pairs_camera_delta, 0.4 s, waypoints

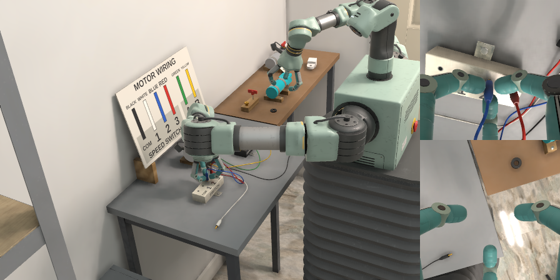R 279 -216 2016, -15 69 71, 97 -5 25, 60, tips 0 -37 139, 33 19 140, -33 19 139. L -10 128 1784, 9 85 52, -28 -48 83, 13, tips 0 14 132, 13 -7 132, -13 -7 132. Base. Camera 1076, -9 -85 -52

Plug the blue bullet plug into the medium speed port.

R: position x=+0 y=+0 z=+0 grip=-1 thumb thumb_x=+0 thumb_y=+0 thumb_z=+0 index index_x=+0 index_y=+0 index_z=+0 middle middle_x=+0 middle_y=+0 middle_z=+0 | L: position x=+0 y=+1 z=+0 rotation rx=-0.1 ry=+0.0 rz=-0.1 grip=-13 thumb thumb_x=+0 thumb_y=-5 thumb_z=+0 index index_x=-2 index_y=+0 index_z=+1 middle middle_x=+2 middle_y=+0 middle_z=+0 | base forward=+0 left=+0 turn_left=+0.0
